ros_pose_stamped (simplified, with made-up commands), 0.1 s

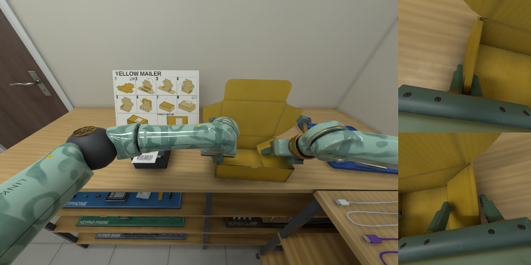R 556 -277 53, 60 7 -79, 0 -100 -8, 60. L 570 -67 24, 48 -5 -87, -9 -100 0, 9. Base. Head 0 37. Camera 208 0 413, 80 0 -60, 0 -100 0
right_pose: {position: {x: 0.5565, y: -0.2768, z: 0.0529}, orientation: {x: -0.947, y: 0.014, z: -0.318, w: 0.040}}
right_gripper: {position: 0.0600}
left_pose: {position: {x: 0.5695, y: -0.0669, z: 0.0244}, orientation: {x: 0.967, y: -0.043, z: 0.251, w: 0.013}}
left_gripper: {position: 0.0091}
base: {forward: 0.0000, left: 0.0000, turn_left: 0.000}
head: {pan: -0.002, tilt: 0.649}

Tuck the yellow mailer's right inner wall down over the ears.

right_pose: {position: {x: 0.5588, y: -0.2791, z: 0.0429}, orientation: {x: -0.959, y: 0.027, z: -0.282, w: 0.008}}
right_gripper: {position: 0.0598}
left_pose: {position: {x: 0.5702, y: -0.0673, z: 0.0217}, orientation: {x: 0.965, y: -0.041, z: 0.258, w: 0.014}}
left_gripper: {position: 0.0000}
